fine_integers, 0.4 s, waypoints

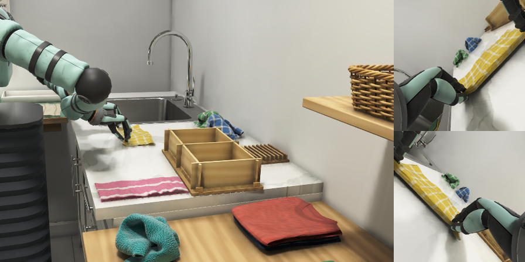R 417 -71 22, 40 2 -92, 92 5 40, 0, tips 13 32 105, 18 43 106, 3 40 105. L 418 113 21, 40 -1 -92, -92 3 -40, 0, tips 13 -30 105, 18 -41 105, 3 -43 105. Base. Camera 167 -1450 443, 33 90 -27, 94 -34 3
41722,-7087,2214,19496,20499,4222,0,1330,3226,10548,1771,4346,10578,277,4034,10505,41795,11286,2149,-19630,20306,-4230,0,1271,-3014,10500,1848,-4132,10527,313,-4335,10451,0,0,0

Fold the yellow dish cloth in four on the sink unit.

41527,-7143,1879,19438,20440,4337,0,1399,4581,10096,1668,3329,10160,332,3722,10342,41560,11351,1845,-19588,20260,-4308,0,1365,-4239,10076,1710,-3393,10246,331,-4158,10366,7,0,1
